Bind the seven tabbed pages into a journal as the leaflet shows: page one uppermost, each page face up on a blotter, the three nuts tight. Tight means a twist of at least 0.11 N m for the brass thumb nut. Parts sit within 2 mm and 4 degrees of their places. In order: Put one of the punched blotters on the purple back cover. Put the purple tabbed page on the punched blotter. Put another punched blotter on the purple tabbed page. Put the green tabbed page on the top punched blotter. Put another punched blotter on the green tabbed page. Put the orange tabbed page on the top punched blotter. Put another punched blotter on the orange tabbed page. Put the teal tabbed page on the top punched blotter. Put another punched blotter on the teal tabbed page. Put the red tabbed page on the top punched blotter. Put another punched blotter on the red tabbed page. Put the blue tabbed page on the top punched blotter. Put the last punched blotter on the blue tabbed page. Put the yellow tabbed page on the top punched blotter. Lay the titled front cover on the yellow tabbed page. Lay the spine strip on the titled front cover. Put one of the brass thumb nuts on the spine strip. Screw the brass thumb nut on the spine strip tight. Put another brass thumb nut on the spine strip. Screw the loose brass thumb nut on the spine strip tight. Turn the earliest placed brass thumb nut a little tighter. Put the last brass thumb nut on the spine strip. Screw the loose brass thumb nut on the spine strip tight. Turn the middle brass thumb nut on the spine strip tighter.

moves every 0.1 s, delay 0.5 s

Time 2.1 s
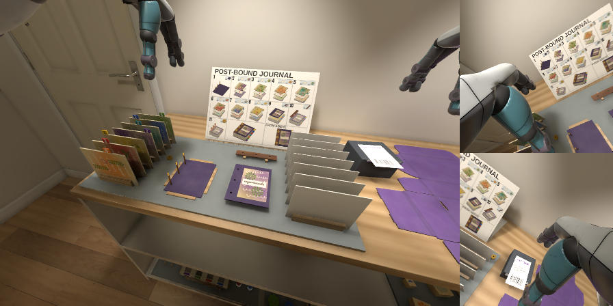C537 R609533344500600501518499598119t521486652i530630654m506630655e661541239 L461523364500600499481499402119t522514652i530370654m506370654e360521301

hold
B498502500
B493507499
B486513497
B479520495
B473526494
B468530494
B464533493
B462535492
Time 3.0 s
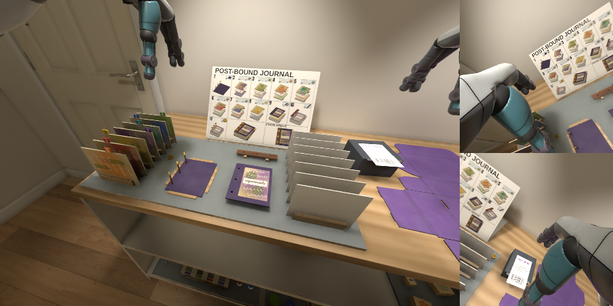C537 R609533344500600500518500598119t521486652i530630654m506630655e661541239 L461523364500600499481499402119t522514652i530370654m506370654e360521301

B462536492
B463535493
B465533493
B468530493
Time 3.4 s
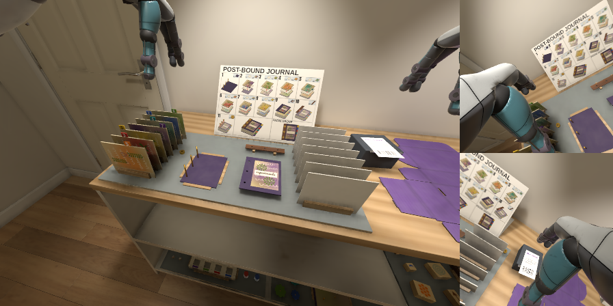C537 R609533344500600501518499598119t521486652i530630654m506630655e663541241 L461523364500600499481499402119t522514652i530370654m506370654e361521302

B473526494
B479520496
B486513498
B493506499
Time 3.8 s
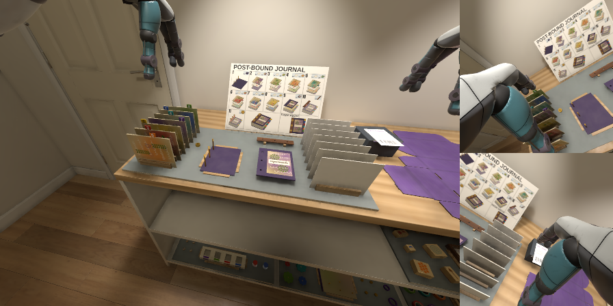C537 R609533344500600501518499598119t521486652i530630654m506630655e663541241 L461523364500600500481500402119t522514652i530370654m506370654e362521302

hold
hold
hold
hold
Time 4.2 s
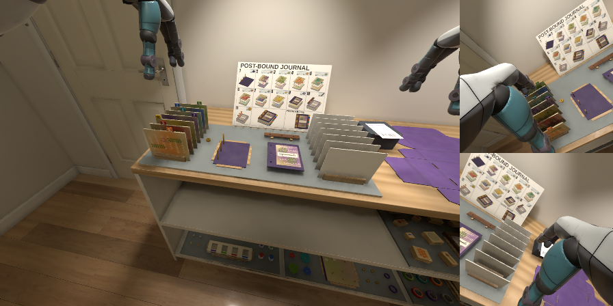C537 R609532344500600501518499598119t521486652i530630654m506630655e662541240 L461523364500600500481500402119t522514652i530370654m506370654e361521302

hold
hold
hold
R500502504t500501500i500499500m500499500 L500502503t500499500i500501500m500501500
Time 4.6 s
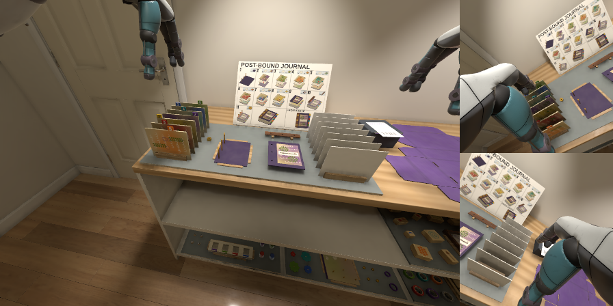C537 R609533344500600501518499598119t521486652i530630654m506630655e661541239 L461523364500600499481499402119t522514652i530370654m506370654e359521301

R500503507t500504501i500496501m500496500 L499504505t500496501i500504501m500504500
R499505513500500501500t500507501i500493501m500493500 L497507509501500500500t500493501i500507501m500508500
R499507519501500502500t500509501i500491501m500490500 L496510512t500491501i500509501m500510500
R499510525501500502500t500510500i500490500m500489500 L495512515502500499500t500490500i500510500m500511500
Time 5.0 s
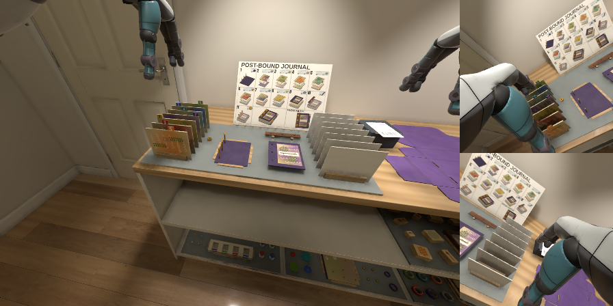C537 R609533344500600501518499598119t521486652i530630654m506630655e661541239 L461523364500600500481500402119t522514652i530370654m506370654e360521301

R499512528501500502500t500511500i500490500m500489500 L495514518t500489500i500510500m500511500
R498512529502500502500t500511500i500490500m500489500 L495515519502500500500t499489500i500510500m500511500
R499511529502500502500t500511500i500490500m500489500 L495515519502500500500t500489500i500510500m500511500
R499511529502500502500t500511500i500489500m500489500 L495515518502500500500t500489500i500511500m500511500
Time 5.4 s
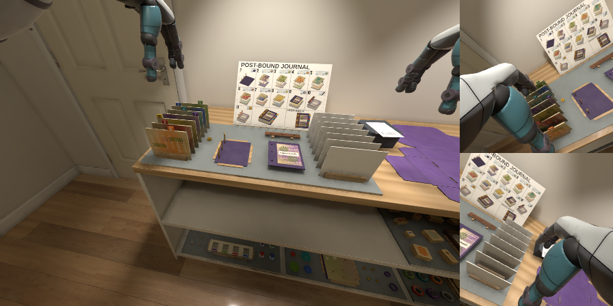C537 R609534348499600501518500598112t522492653i530623655m506625654e660541241 L460525367500600500481500402112t522508653i530377655m506376654e360522301

R499512529502500502500t500511500i500490500m500489500 L495515518502500499500t500489500i500510500m500511500
R498512529502500502500t500511500i500490500m500489500 L494515519502500499500t500489500i500511500m500511500
R499511529502501502500t500510500i500489500m500489500 L494515519502500499500t500490500i500511500m500511500e496506497
R498511529502501502500t500509500i500489500m500489500 L495515519503500500500t500491500i500511500m500511500e498503498
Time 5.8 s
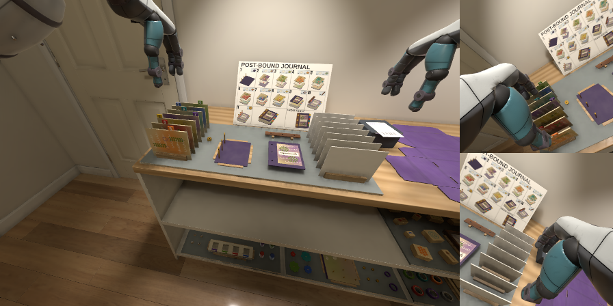C537 R609539359496600502518499598085t522505653i530610655m506611654e658544247 L458531374500600502481503402085t521495653i530390655m506390654e359526300

R499512528502500502500t500509500i500489500m500489500 L495515518t500491500i500511500m500511500
R499511528502500502500t500509500i500489500m500489500 L495514518502500499500t500491500i500511500m500511500
R499512529501500502500t500509500i500489500m500489500 L494515519502500499500t500491500i500511500m500511500
R498512528502500502500t500510500i500493500m500490500 L494516518t500490500i500507500m500507500
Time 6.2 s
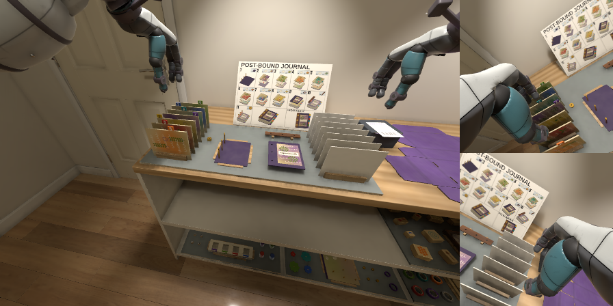C537 R608543372492600504518498598058t522519653i530597655m506597655e654546254 L456537382501600505481505402058t521482653i530403655m506403655e358529300

R498513527502500502500t500510500i500493500m500495500 L495518517502500500500t500490500i500507500m500505500
R499515524t500501499i500496499m500499499 L496519515503500499500t500499499i500504499m500501499
R499516522501500502500t501508498i500490498m500496499 L496520514t501492498i500510498m500505499
R499517520502501502500t500501500i500499500m500498500 L496522514502500500500t500499500i500501500m500502500
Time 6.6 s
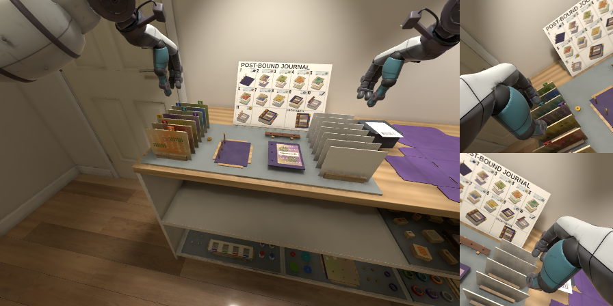C537 R607548384489599505518497598034t522529653i530583655m506583655e650549261 L454543390502600507481507402033t521471653i530417655m506417655e357532300

R499517519t500502501 L497523513t500498501
R499516517501500501500t499498501i500503501 L497522511502500500500t499499501e498506498
R500514515501500501500t500506498i500496498m500498499 L497518509t500495498i500504498m500502499
R499510510t500502500i500500499m500501500 L498513506t500499500i500499500m499500500
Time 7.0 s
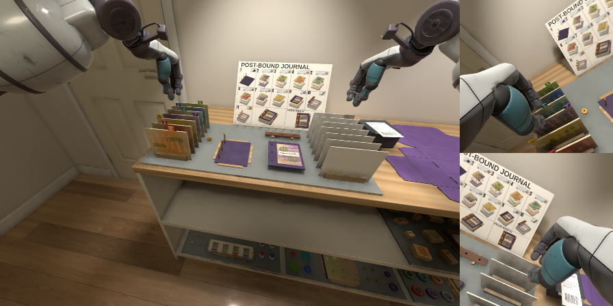C537 R606554395487599506518496598018t522537653i530575655m506577654e645551268 L452551397502599510481510402018t522463653i530425655m506423654e357535300

R499506506501500500500i500501500m500501500 L499508504i500499500m500500501
R500502503 Lm500499501
L500501500
hold
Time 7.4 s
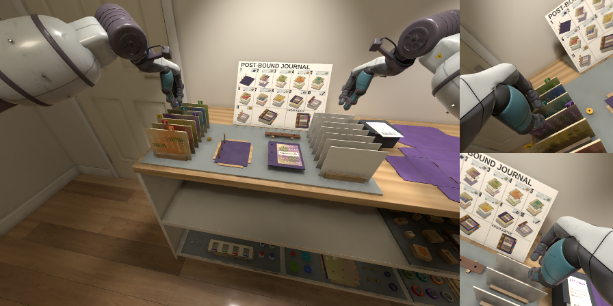C537 R606561403484598507519496598014t522540653i530574655m506574654e642554272 L451560402502599512481512403013t522459653i530426655m506425654e357539300

hold
R500502500
R501504500
R501508500
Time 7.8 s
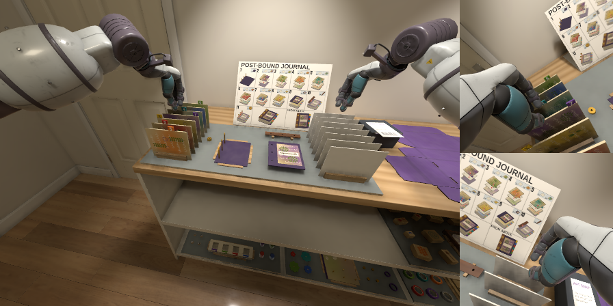C537 R606563405484598508519495598013t522542653i530574654m506575654e641555273 L450563404502599512481512403013t522459653i530426654m506425655e356540300

R500511499
R500515499
R500516500501500500500
R500515500
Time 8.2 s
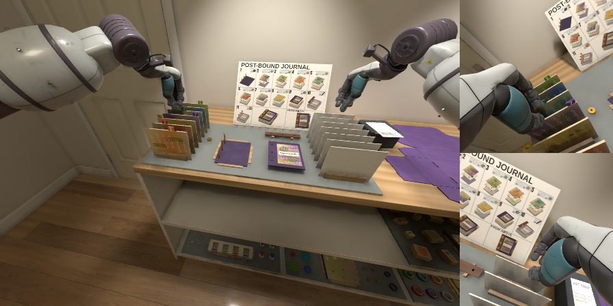C537 R606564406484598508519495598013t522542653i530574654m506575654e641555273 L450563404503599512481513403013t522459653i530426654m506425655e356540300

R500512499
R500509499
R500506500
R500503500
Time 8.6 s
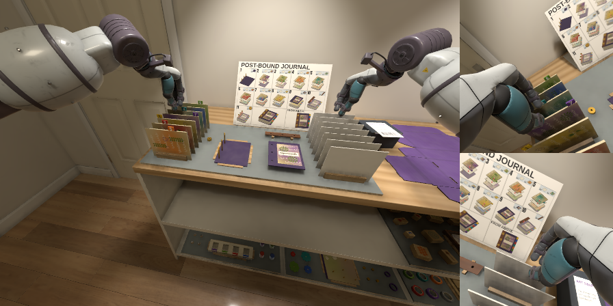C537 R606569405484598508519495598013t522542653i530574654m506575654e641557272 L450563404503599512481513403013t522459653i530426654m506425655e356540300

hold
R500500500
hold
Rt500502500i500499500m500499500
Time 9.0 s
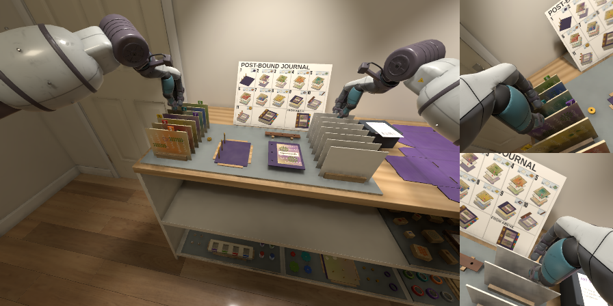C537 R606573405484598509519494598013t522542653i530574654m506575654e642560270 L450563404503599512481513403013t522459653i530426654m506425655e356540300

Rt500505500i500496500m500496500
hold
Rt500505500i500495500m500495500
Rt500504500i500495500m500495500
Rt500504500i500495500m500495500
R500499500t500502500i500495500m500495500
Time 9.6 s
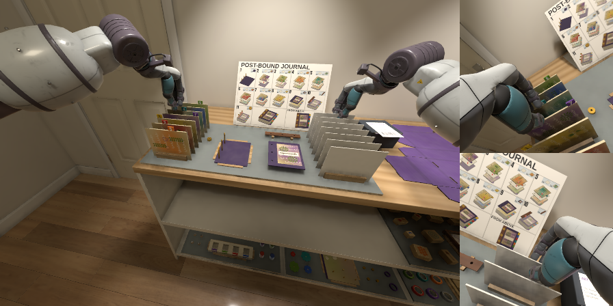C537 R606574405484598509519494598011t522542653i530574654m506574654e642560270 L450563404502599512481513403013t522459653i530426654m506425655e356540300

R500497500t500504498i500498499m500500499
R500493500t501510496i500496497m500499498
R500484500t501514495i500494497m500498498
R500474500
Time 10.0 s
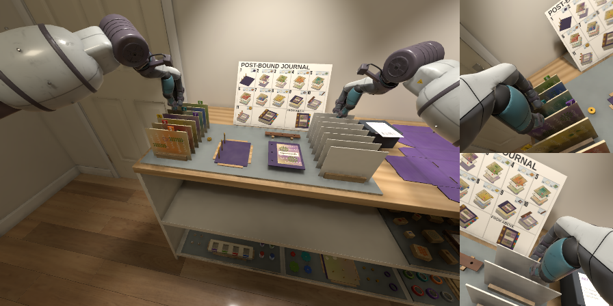C537 R606574405484598509519494598000t522548653i530568655m506569654e642560270 L450563404502599512481513403013t522459653i530426654m506425655e356540300

R500462500t501511496
R499452500i499492497
R498445500500501501500t501510497
R496445499499502501500
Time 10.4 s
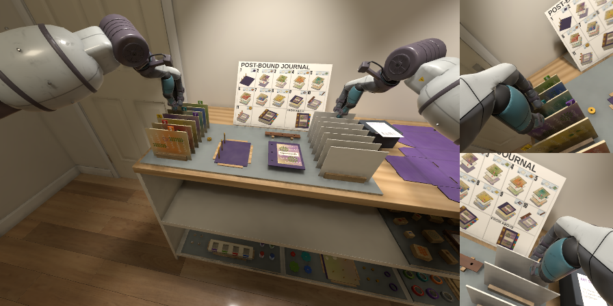C537 R606572405484598509519494598000t522549653i530567654m506568654e642560271 L450563404502599512481513403013t522459653i530426654m506425655e356540300

R489453497497504504500
R481465494494508508500
R470482491491513513500
R461495488488517517500
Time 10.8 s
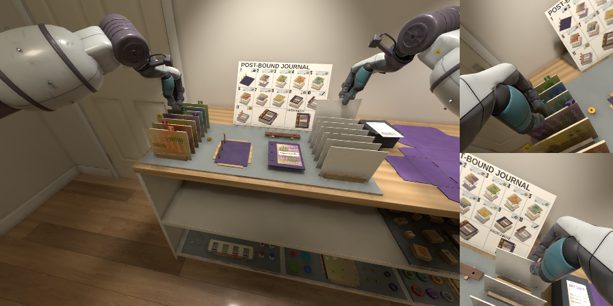C537 R606555405483598509519494598000t522550652i530568655m506568654e641553274 L450563404502599512481513403013t522459653i530426654m506425655e356540300

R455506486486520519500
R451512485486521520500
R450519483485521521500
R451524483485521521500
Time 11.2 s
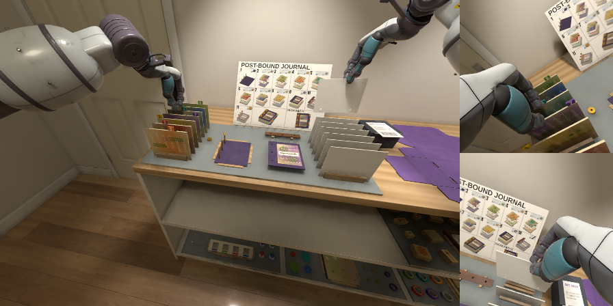C537 R600537403475597505528502596000t522550653i529567654m506568654e637543279 L450563404502599512481513403013t522459653i530426654m506425655e356540300

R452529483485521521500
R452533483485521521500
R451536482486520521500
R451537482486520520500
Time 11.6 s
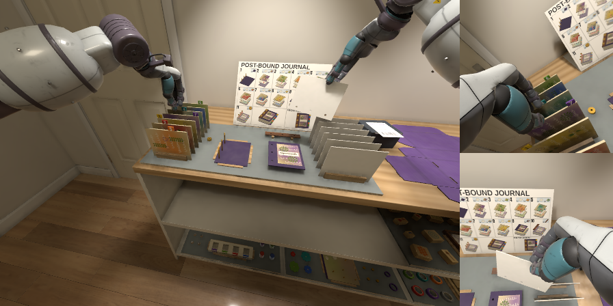C537 R579539397450586499549530582000t522550653i529567654m506568654e633544284 L450563404502599512481512403013t522459653i530426654m506425655e356540300

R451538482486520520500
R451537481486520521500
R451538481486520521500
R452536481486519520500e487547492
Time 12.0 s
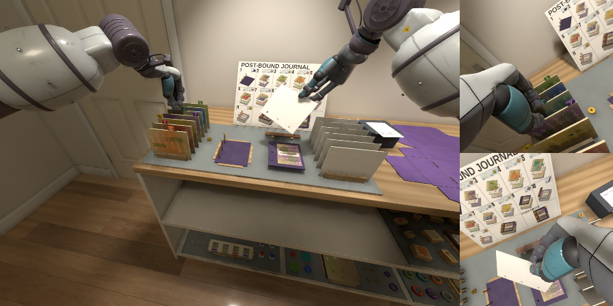C537 R558550389426567503557561555000t522550653i529567654m506568654e630555285 L450563404503599512481512403013t522459653i530426654m506425655e356540300

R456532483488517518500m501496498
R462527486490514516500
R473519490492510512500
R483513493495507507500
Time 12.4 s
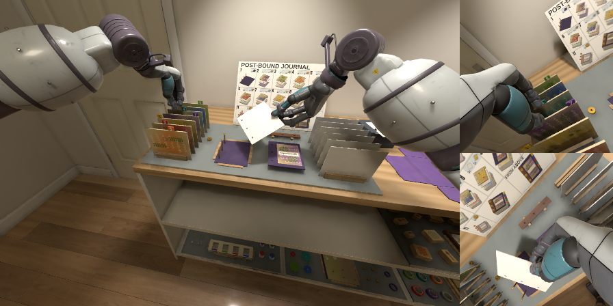C537 R537565382412545516547584525000t522550653i529567654m506568654e627572283 L450563404503599512481512403013t522459653i530426654m506425655e356540300

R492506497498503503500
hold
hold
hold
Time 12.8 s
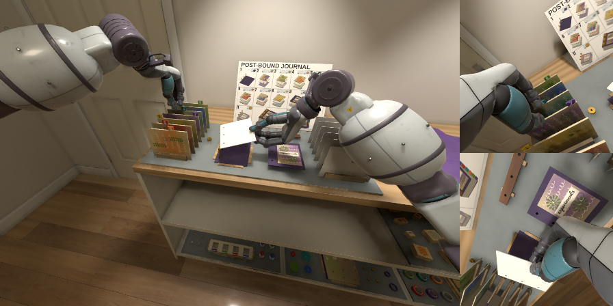C537 R519576376409526532528596501000t522550653i529567654m506568654e622589280 L450563404503599512481512403013t522459653i530426654m506425655e356540300

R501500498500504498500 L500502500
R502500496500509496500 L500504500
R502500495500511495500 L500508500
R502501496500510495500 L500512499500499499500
